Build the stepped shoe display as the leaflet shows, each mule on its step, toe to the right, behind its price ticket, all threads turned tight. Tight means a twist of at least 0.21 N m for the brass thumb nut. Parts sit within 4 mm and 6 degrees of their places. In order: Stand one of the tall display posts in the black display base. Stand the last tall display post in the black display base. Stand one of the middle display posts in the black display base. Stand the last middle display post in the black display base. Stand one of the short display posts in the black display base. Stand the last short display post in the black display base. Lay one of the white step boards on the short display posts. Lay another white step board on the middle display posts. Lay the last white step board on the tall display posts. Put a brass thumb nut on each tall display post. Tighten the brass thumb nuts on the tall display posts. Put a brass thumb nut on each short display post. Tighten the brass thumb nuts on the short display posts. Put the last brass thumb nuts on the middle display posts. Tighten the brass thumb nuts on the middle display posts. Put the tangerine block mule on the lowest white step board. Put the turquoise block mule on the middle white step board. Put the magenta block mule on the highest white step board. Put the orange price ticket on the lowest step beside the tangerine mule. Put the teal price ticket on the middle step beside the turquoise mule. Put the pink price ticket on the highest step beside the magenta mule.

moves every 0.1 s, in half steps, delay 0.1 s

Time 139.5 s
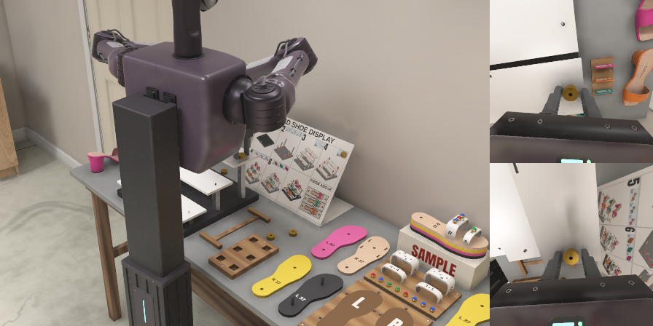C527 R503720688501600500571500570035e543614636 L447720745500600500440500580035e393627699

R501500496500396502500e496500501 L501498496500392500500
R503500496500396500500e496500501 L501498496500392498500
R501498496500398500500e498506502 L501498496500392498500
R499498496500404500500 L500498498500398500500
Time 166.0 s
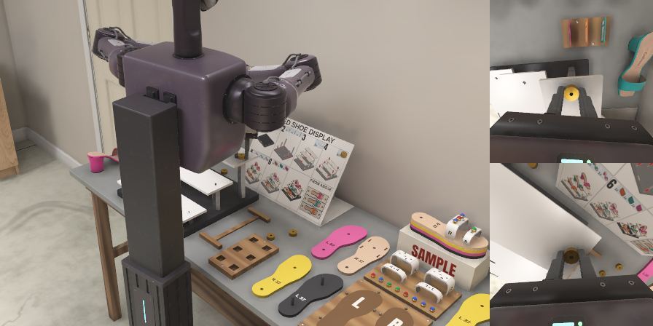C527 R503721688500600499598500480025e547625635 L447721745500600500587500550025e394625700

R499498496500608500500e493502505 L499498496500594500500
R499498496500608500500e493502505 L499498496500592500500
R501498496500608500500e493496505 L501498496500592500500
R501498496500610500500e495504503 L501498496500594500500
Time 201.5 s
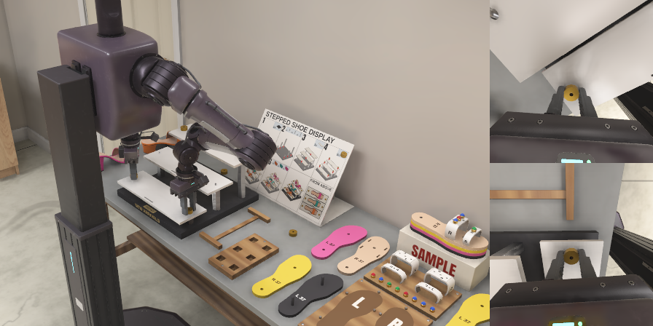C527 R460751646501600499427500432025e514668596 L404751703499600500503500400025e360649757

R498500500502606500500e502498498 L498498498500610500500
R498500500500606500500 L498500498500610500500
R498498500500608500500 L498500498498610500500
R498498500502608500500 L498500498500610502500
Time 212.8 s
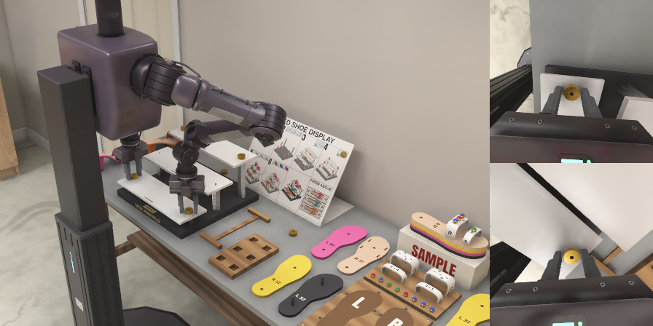C527 R460751646501600500600499508035e522653614 L404751703501600500563500578035e350654751

R500500498500398500500 L500500500500398500500
R500498500500398500500e504480523 L500500500500398500500
R498498500500396500500e503490509 L498500498500396500500
R498500498500396500500e501500496 L498498498500396500500
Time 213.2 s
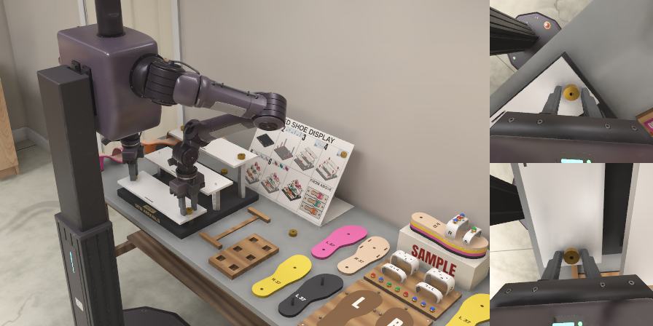C527 R460751646500600500564500576035e523648620 L404751703500600500489500599035e349656750

R499500496500398500500e502496500 L500498498500396500500
R501500496500420500500 L500500498500420500500
R500500500500462500500 L500500498500462500500
R500500500
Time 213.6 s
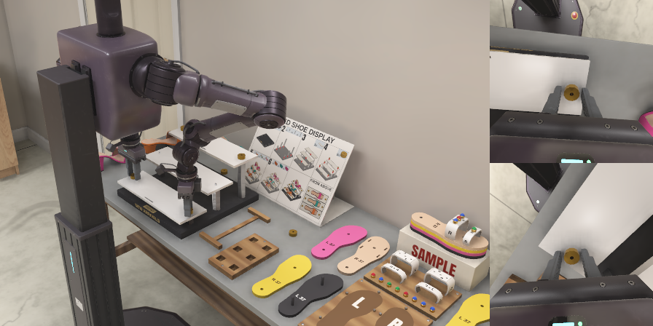C527 R460751646500600501498499600035e523647621 L404751703500600501426499567035e347658748

hold
R500498498500500500479 L498498498500502500479
hold
hold
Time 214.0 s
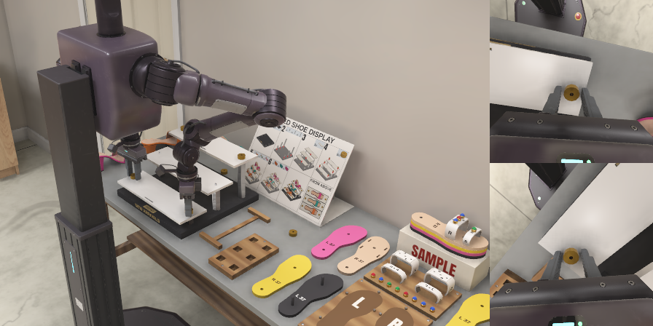C527 R460751646500600500494500600035e523647622 L404751703500600501424499565035e347658748

R498500498
hold
hold
hold
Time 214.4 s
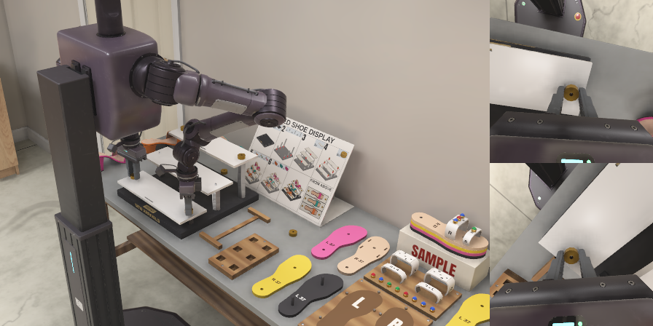C527 R460751646500600500494500600025e523647622 L404751703500600500424499565025e347658748

hold
R498500498500524500500 L500500498500524498500
R498500498500564500500 L500500498500566498500
R498500498500592500500 L500500498500594500500
R498500498500602500500 L500500498500604500500
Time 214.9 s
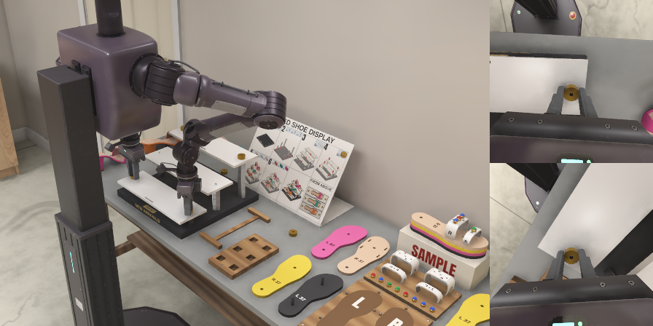C527 R460751646500600500516500599025e523648620 L404751703500600500441500581025e347657748

R498500498502602502500 L500500498500606500500e512492510
R498500498502602502500 L501500496500606498500
R498500498500602500500 L501500496500604498500
R498500498500602500500 L501500496500604498500e512490510
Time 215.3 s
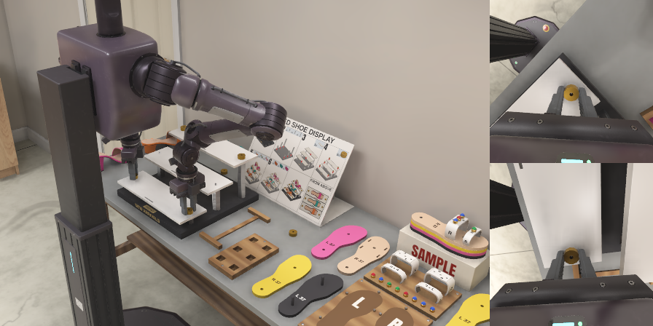C527 R460751646500600501581500559025e522654612 L404751703500600500516500599025e349655750

R498500498500602500500 L501500496500606500500
R498500498500602502500 L501500496500606500500
R498500498500602500500 L501500496500606498500
R498500498500602500500 L499500496500606498500
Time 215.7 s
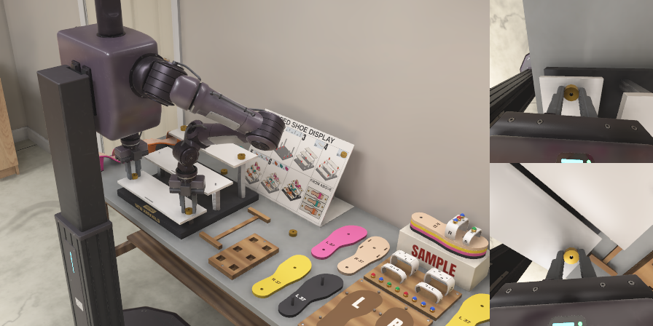C527 R460751646501600500599499485025e520658607 L404751703500600500582500557025e352654752

R498500498502602500500e493512482 L501500496500604500500
R498500498502602500500 L501500496500604500500e516490511
R498500498500602502500 L499500496498606500500
R498500498500602502500 L499500496498606500500
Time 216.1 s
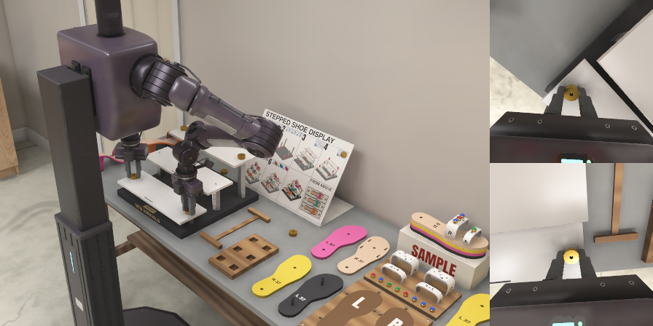C527 R460751646501600500560500420025e518662603 L404751703500600500598500481025e355652754

R496500497500602500500 L499500496498606500500
R496500497500602500500 L499500496500606500500e521492510
R498500498500602500500 L499500496500606500500
R498500498500602500500 L499500496498606500500
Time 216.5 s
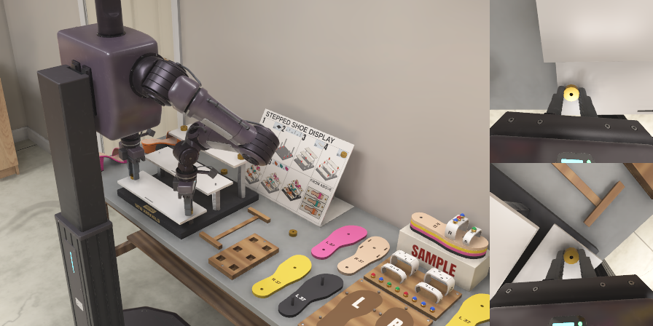C527 R460751646501600500487500401025e515665599 L404751703499600500554501416025e358650755

R498500498500602500500 L499500496498604500500
R498500498500602500500 L499500496498606500500e521486510
R498500498500602500500 L498500498500606500500
R498500498500602500500e500500498 L498500498500604500500
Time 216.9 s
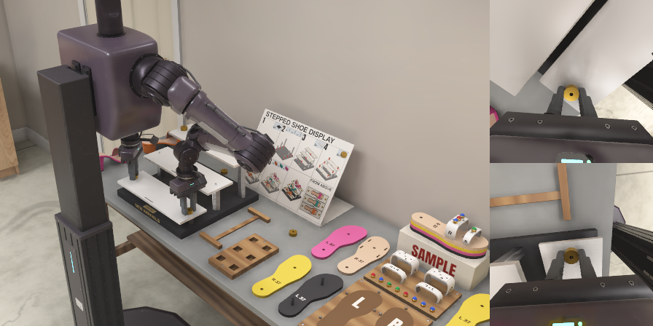C527 R460751646500600499421500439025e513669595 L404751703500600500477500403025e362648757

R498500498500602500500e506494503 L498500498500604500500
R498500500500602500500 L498500498500606502500
R498500500500602500500 L498500498500606502500
R498500498500602500500 L498500498500606500500
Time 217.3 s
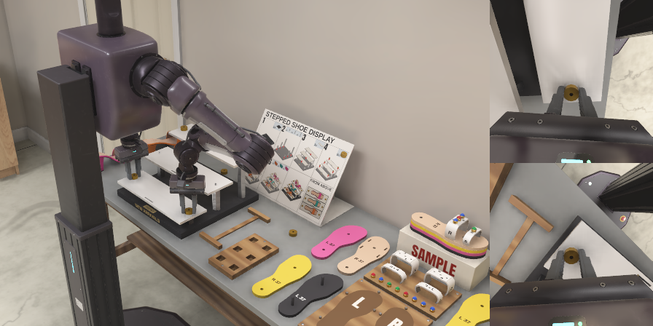C527 R460751646500600499401500512025e512669594 L404751703500600501414500449025e366645759

R498500498502580500500 L498500498500582500500
R498500498500538500500 L498500498500538500500
Re505498507
hold
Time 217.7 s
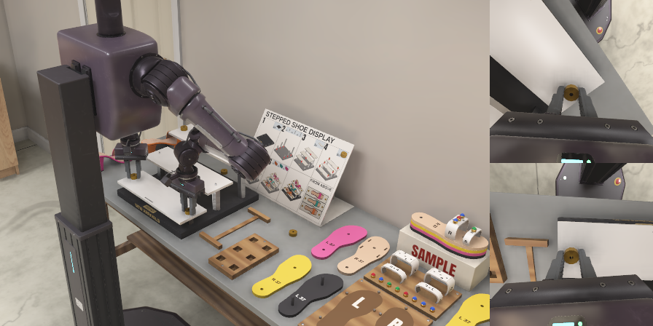C527 R460751646500600500422500562025e509671591 L404751703500600501400500503025e370643760

hold
hold
R498500498500500500510 L498500498500500500510
hold
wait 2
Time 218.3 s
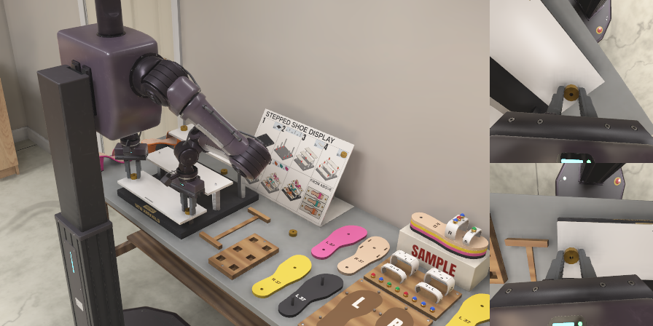C527 R460751646500600500422500562025e510671591 L404751703500600501400500503025e370643760

hold
hold
R500500500500474500500 L500500500500476500500
R500500500500430500500 L500500500500432500500
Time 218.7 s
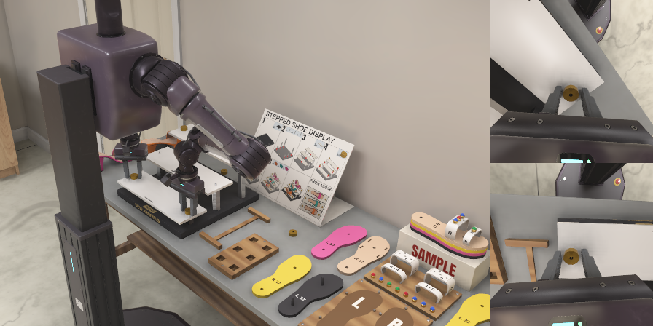C527 R460751646500600500422500562035e510671591 L404751703500600501400500503035e370643760

R498498498500400500500 L498498498498400500500
R498498498500392500500 L498498498498390500500e481510493
R498500500500390500500 L498500498500390500500
R500500500500390500500e517484519 L500500498500390500500
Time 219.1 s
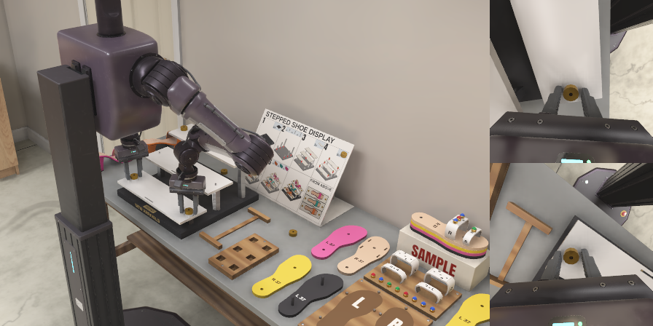C527 R460751646500600499400500501035e512669594 L404751703499600500419499441035e365646759

R500500498500390500500 L500498500500390500500
R498498498500390500500 L500498500500390500500
R498498498500390500500 L498500498500390500500
R498500498500390500500e514484523 L498500498500392500500
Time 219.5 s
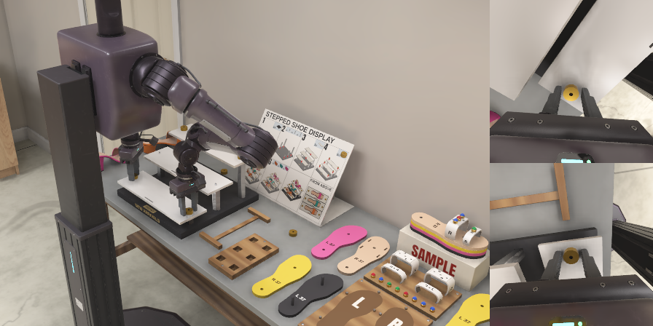C527 R460751646500600499432500426035e515666598 L404751703499600499490499401035e360648757

R498500498500390500500 L498500498500390500500
R500498500500390500500 L500498498500390500500
R500500498500392500500 L500498498500390500500e491506494
R500500498500392500500 L500500498500390500500
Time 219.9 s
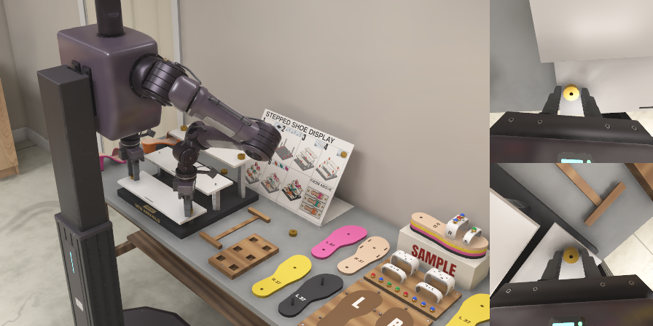C527 R460751646501600500510500400035e518663603 L404751703500600499567499426035e356651755

R498500498500390500500e514478525 L500500498500390500500
R498498498500390500500 L498500498500390500500
R498498500500390500500 L498498500500392500500
R498500500500390500500 L498498500500390500500
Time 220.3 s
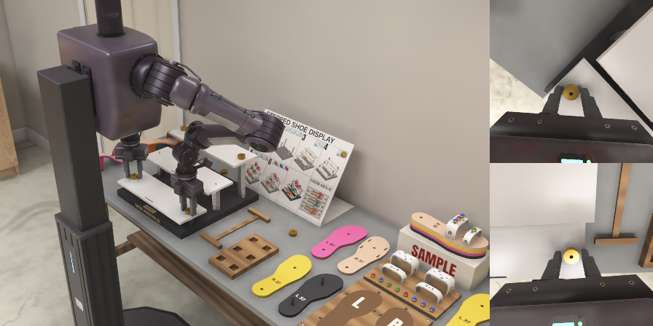C527 R460751646501600500580499440035e520658608 L404751703501600499600499500035e353652753

R498500500500390502500 L500500498500390500500e497508495
R500498498500390500500 L500500498500390500500
R500498498500390500500e511472530 L500498498500390500500
R498500498500390500500 L498498498500390500500
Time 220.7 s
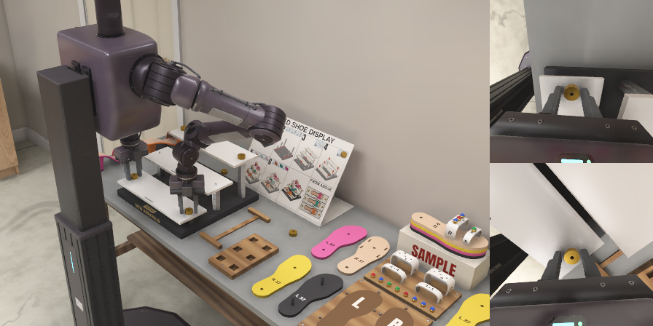C527 R460751646501600500598499519035e522654613 L404751703501600500567499574035e351654751

R500500498500390500500 L498500498500390500500
R498498498500390500500 L498500500500390500500
R498498498500390500500e503486515 L500500498500390500500
R500500498500390500500 L498500498498390500500
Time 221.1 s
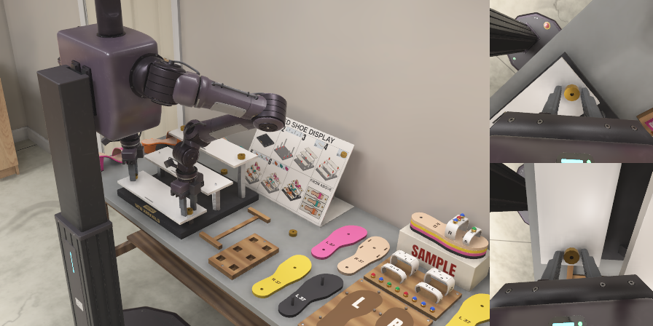C527 R460751646500600500551500586035e523648620 L404751703501600501490499600035e348656749

R500500498500416500500 L498498498498416500500e498500498
R500498500500460500500 L498498498500460500500
R498500498
L500500498
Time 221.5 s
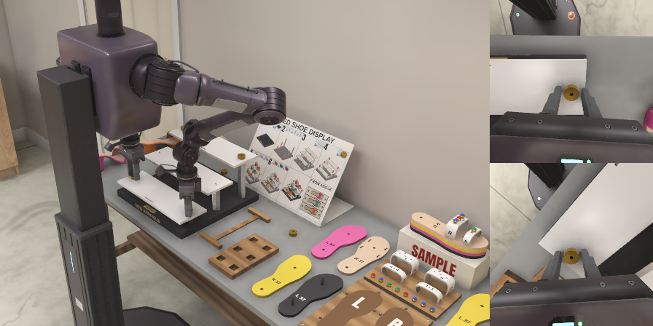C527 R460751646500600500494500600035e523646624 L404751703500600500436500577035e347657748

R500500498500500500479 L500500498500500500479
hold
hold
hold
